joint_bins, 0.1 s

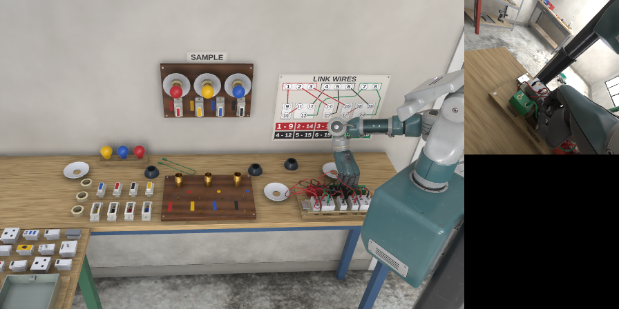R joints 66 62 -85 94 -71 99 53, 379 -279 903, -4 2 -100, -93 37 4, 0, tips 18 40 103, 20 51 105, 7 44 66, -10 41 58, -22 41 52. Torso joints 753. Base. Camera -173 774 1916, 59 -52 -63, -64 -77 3

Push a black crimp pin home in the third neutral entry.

128 128 128 128 128 128 128 0 128 128 128 128 128 128 128 128 128 128 129 126 128 129 127 128 128 128 128
